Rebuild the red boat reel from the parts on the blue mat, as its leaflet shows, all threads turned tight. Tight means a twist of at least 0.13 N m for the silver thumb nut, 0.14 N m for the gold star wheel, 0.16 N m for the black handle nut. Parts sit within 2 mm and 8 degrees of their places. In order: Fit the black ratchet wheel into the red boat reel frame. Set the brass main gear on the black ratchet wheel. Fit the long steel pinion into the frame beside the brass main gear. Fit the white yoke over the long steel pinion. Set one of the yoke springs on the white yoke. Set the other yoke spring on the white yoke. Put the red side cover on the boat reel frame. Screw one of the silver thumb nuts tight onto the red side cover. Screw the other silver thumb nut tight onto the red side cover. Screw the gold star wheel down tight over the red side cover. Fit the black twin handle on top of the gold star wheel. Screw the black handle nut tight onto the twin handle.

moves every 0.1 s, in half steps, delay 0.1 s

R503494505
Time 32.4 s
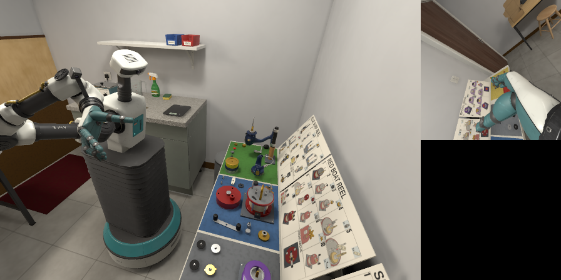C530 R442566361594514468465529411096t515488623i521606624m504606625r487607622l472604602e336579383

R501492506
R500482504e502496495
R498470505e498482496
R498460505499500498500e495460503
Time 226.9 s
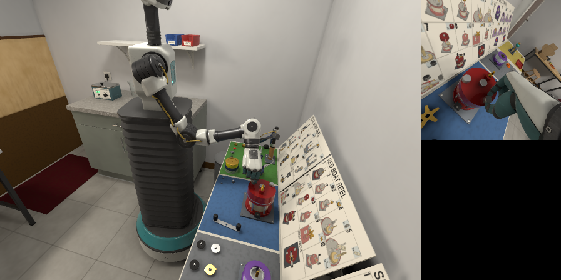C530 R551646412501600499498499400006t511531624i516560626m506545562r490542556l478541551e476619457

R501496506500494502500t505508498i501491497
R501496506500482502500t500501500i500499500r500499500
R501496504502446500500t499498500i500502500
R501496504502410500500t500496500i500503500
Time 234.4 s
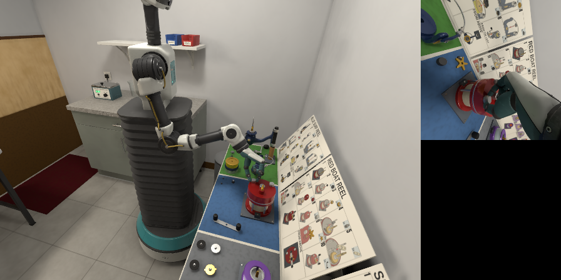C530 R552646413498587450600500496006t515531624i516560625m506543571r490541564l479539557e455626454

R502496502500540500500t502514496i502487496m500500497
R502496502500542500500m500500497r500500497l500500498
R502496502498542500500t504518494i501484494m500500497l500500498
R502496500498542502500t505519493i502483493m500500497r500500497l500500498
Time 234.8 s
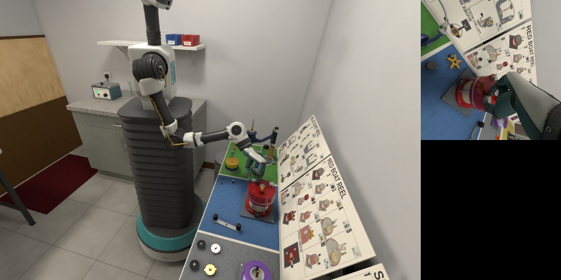C530 R552646413486587453595500470007t513530624i517561625m506543568r490541561l479540554e461625459

R502496498500542502500t505521493i502481493m500500497l500501498
R499496496500536500500t504524491i503479491r500501498
R498496498498520500500t505527489i503476489m500501498l500501499
Rt505530487i505474487r499501499l500501499
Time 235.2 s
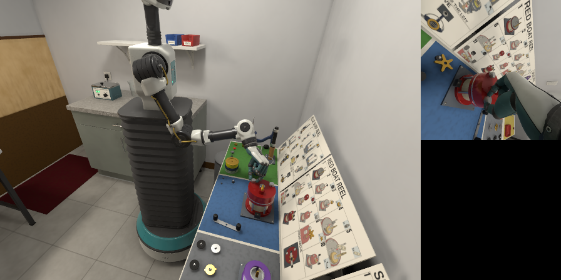C530 R552646414473587459583500445005t515531624i516559625m507543564r490541558l479541552e470622462

Rt505531486i505472486m500501499r499501499
hold
Rt504526489i504476489r500501499
Rt501511497i501490497
Rt500499500i500501500r500499500
Rt499497500i500503500
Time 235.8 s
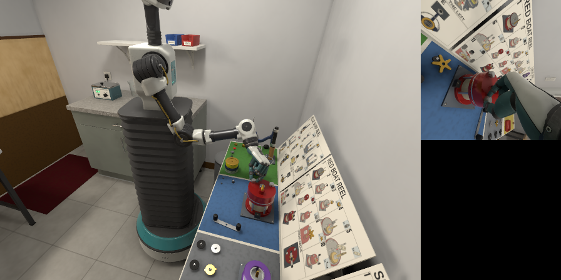C530 R553646414471587459582500443005t516532624i516559625m507545563r490542556l478542551e470621462

R495498497500500500500t500496500i500504500
R496498499
hold
hold
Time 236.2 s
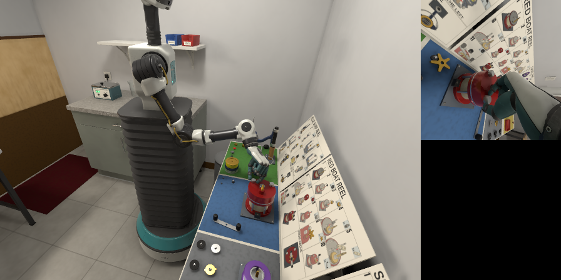C530 R552646413471587459582500442011t516528624i517564625m507545563r490541557l478542551e470622461

Ri499501500m500499503r500500502l500499502
R500490502t499499500i498502500m500499506r500499506l500499503
R498482502l501497504
R500472502502502498500i499502500m500501505l501499505
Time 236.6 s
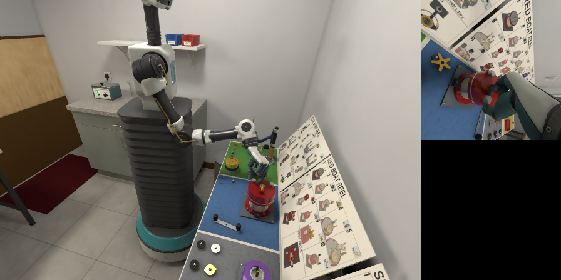C530 R552646413471587459582500442012t516527624i516565625m507544565r490541559l478541553e470621462

R501470504504504497500m500501504r500500502l500500503
R501476504r500500502l500500503
Rr500500502
Rm500500502r500500502
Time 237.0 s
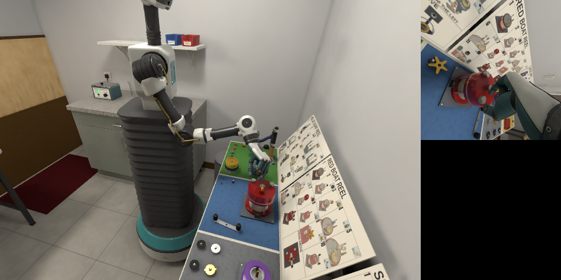C530 R552641413471588461581500441014t515527624i515567625m507544571r490540563l478540557e472621461

Rr500500502l500500501
hold
Rt500499501i500501501
Rt499493502i499509502m499500501
Rt499480502i499520502
Rt500471500i500532499
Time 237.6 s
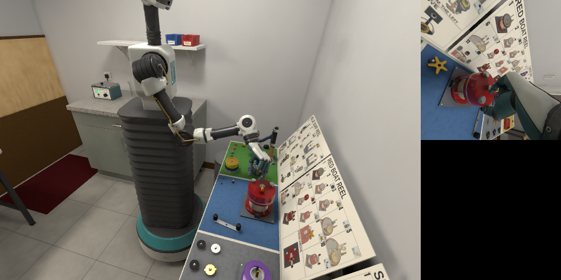C530 R552641414471588461581500441020t515523625i515573627m506544573r490540566l478539559e472621462

Rt501470498i501526498
Rt501478497i501518496
hold
hold
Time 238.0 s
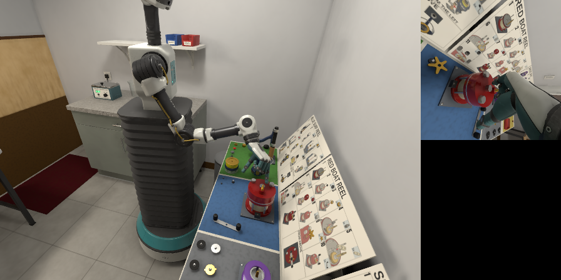C530 R552641414471588461581500441068t515490624i515602625m506544574r490540566l478539559e472621462

hold
R503492504502502498500t500510501i500491500
R507490507504504497500t500516500i500489500
R514494510504506497500t500515499
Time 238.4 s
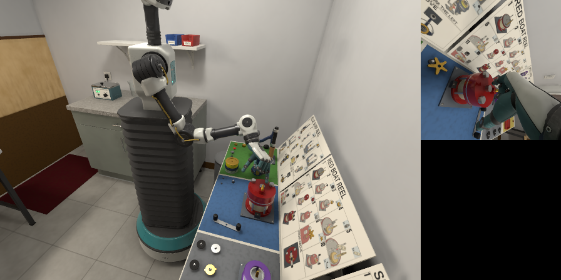C530 R553641414472588462580500440062t515493624i515597626m506544574r490540566l478539559e472621462

R516500514505506495500t500512493i500490489
R519506517505506495500t500512486i500488482
R521508519507508493500t501511485i501489484
R525512518507510493500t501511489i501491492
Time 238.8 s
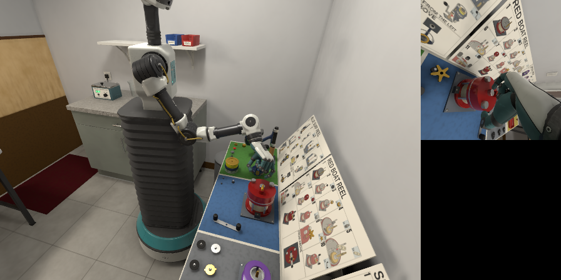C530 R557642417473590467578500437035t516512614i515580612m506544574r490540566l478539559e475619463

R527516518509510493500t500504497i500500501
R529520520511512490500t500508497i501494497m501499499r500501498l501500499
R528526522511512490500t500504499i501495499m500499501r500501500l501500501
R528528522511512490500i500498499
